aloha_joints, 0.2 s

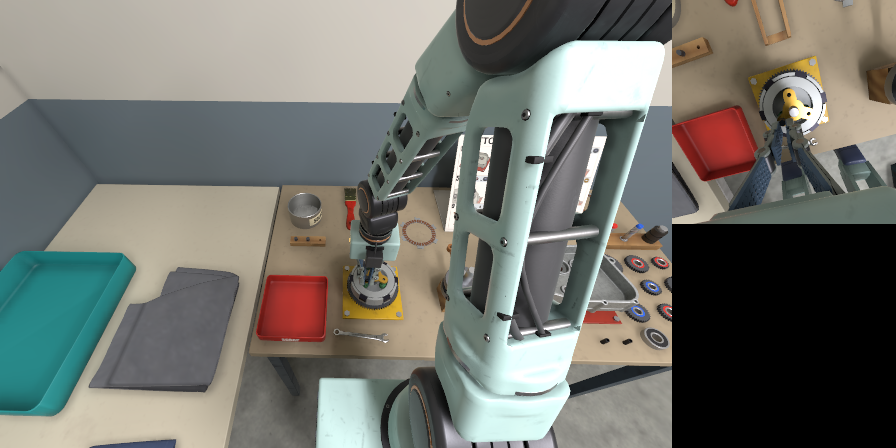R joints -3 23 10 137 -10 21 23, 348 68 121, 0 1 -100, -3 -100 -1, 9. Torso joints 402. Base. Camera -4 136 753, 63 1 -77, 2 -100 0
[-0.048, 0.400, 0.171, 2.386, -0.167, 0.365, 0.395, 0.06, 0.402, 0.000, 0.000, 0.000]

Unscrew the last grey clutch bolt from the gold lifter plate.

[-0.043, 0.405, 0.179, 2.382, -0.177, 0.365, 0.371, 0.00, 0.402, 0.000, 0.000, 0.000]
